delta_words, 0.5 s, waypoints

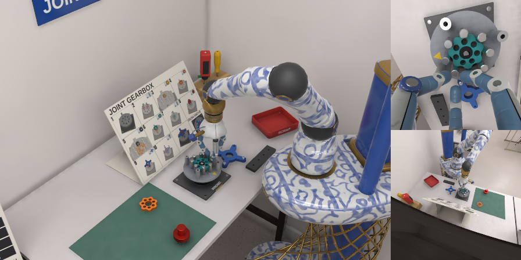R 54 1031 1177, 0 100 0, -18 0 98, 16, tips 0 -16 146, 14 8 147, -14 8 147. Base. Camera 1148, 0 62 78, 100 0 0

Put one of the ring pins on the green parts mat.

R left 1 down 23 near 2 tipaway 0 open 1t500500500i500500500m500500500 B500500500
